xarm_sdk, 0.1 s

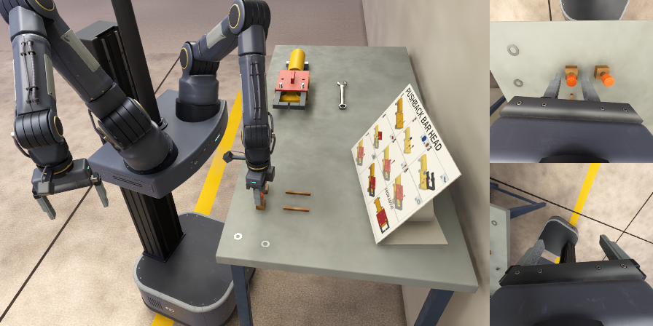R 98 -452 1074, 0 0 -100, -76 -65 0, 110. L 395 -84 873, 0 0 -100, -16 99 0, 39. Base. Camera 750 -823 1712, -36 67 -65, 90 42 -7
right.set_servo_cartesian([98.3, -451.8, 1073.8, -180.0, 0.1, -49.7])
right.set_gripper_position(850)
left.set_servo_cartesian([394.6, -84.1, 873.0, 180.0, 0.0, -170.9])
left.set_gripper_position(301)
base.move(0.0, 0.0, 0.0)

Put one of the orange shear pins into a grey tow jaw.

right.set_servo_cartesian([98.3, -452.0, 1073.8, -180.0, 0.0, -49.7])
left.set_servo_cartesian([394.5, -84.1, 873.0, 180.0, 0.0, -170.9])
left.set_gripper_position(0)
